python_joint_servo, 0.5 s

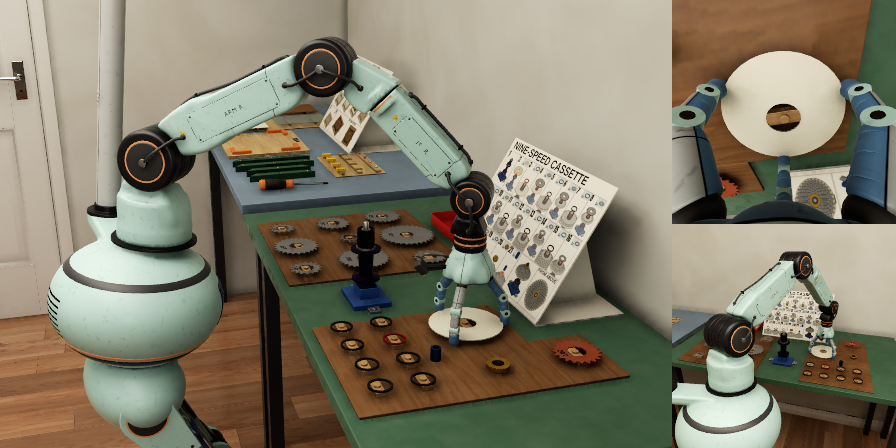R joints 37 51 80 6 45 -81, 458 -359 16, 0 1 -100, 77 64 0, 132, tips 0 -75 147, 64 37 147, -63 36 147. Torso joints 291. Base. Camera -362 -1550 718, 40 86 -33, 91 -42 -1
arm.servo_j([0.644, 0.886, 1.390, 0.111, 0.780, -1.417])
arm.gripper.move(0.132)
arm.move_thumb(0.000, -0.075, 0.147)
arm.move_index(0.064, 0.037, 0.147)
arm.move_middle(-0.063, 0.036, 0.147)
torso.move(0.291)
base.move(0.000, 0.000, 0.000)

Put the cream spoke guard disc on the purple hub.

arm.servo_j([0.646, 0.824, 1.409, 0.107, 0.822, -1.412])
arm.gripper.move(0.117)
arm.move_thumb(0.000, -0.069, 0.148)
arm.move_index(0.056, 0.033, 0.149)
arm.move_middle(-0.056, 0.033, 0.149)
